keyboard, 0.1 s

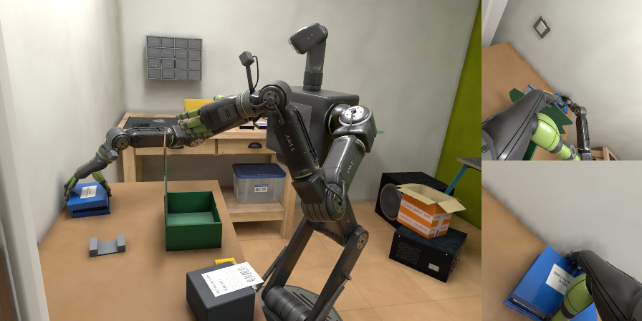R -494 505 1044, -1 100 -1, -94 -1 -35, 96, tips 15 -18 120, 22 112 121, 4 110 124, -12 109 120, -28 103 103. L -101 156 874, -52 14 85, 75 -41 52, 96, tips 15 12 123, 21 -106 124, 4 -106 125, -13 -107 122, -28 -104 102. Base. Camera 547, 2 32 95, 100 -5 0

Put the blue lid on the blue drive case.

R> d1 r4 w1 L> d1
